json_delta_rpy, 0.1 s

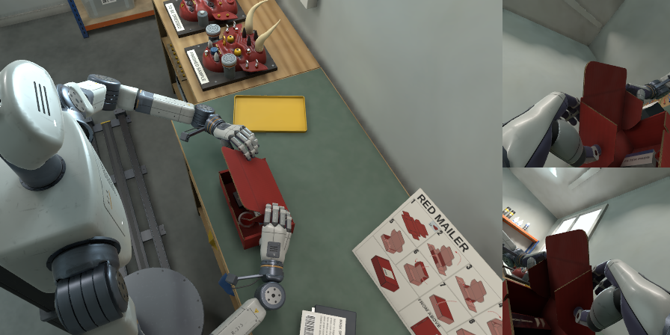R 488 -58 141, 37 82 -45, 27 37 89, 39, tips 15 22 124, 20 77 126, 4 76 125, -13 74 122, -28 76 109. L 497 151 140, 30 -84 -45, -24 39 -89, 50, tips 15 -14 124, 21 -79 126, 4 -78 125, -13 -79 122, -27 -81 109. Camera 254 -497 1181, 20 50 -84, 93 -37 0

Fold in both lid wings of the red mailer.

{"right": {"position": {"x": -1.8, "y": 0.6, "z": -3.4}, "rotation": {"roll": -2.7, "pitch": 0.8, "yaw": 2.8}, "grip": 0.42, "thumb": {"thumb_x": -0.3, "thumb_y": -4.9, "thumb_z": 0.8}, "index": {"index_x": -0.1, "index_y": 2.5, "index_z": 0.1}, "middle": {"middle_x": 0.0, "middle_y": 1.5, "middle_z": 0.6}, "ring": {"ring_x": 0.0, "ring_y": 2.0, "ring_z": 0.0}, "little": {"little_x": -0.1, "little_y": 3.2, "little_z": 0.0}}, "left": {"position": {"x": -1.8, "y": -0.2, "z": -3.5}, "rotation": {"roll": 2.7, "pitch": 0.6, "yaw": -2.7}, "grip": 0.53, "middle": {"middle_x": 0.0, "middle_y": -0.9, "middle_z": 0.0}, "little": {"little_x": -0.1, "little_y": -1.2, "little_z": 0.1}}}
